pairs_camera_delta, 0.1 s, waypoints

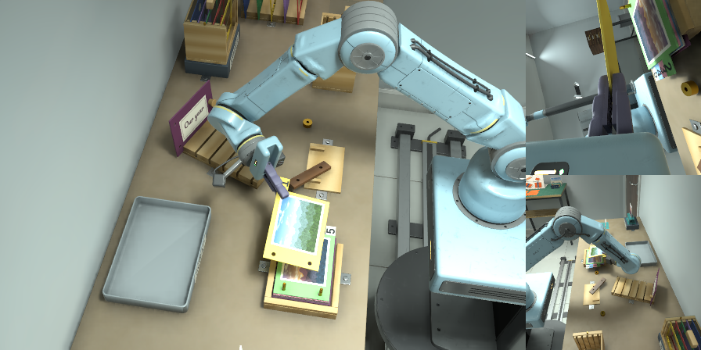R 36 36 1174, 50 80 -33, -17 47 87, 2. Camera 1859, 3 -62 -78

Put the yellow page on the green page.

position x=+15 y=+46 z=+3 rotation rx=-2.8 ry=+6.4 rz=-6.7 grip=-2
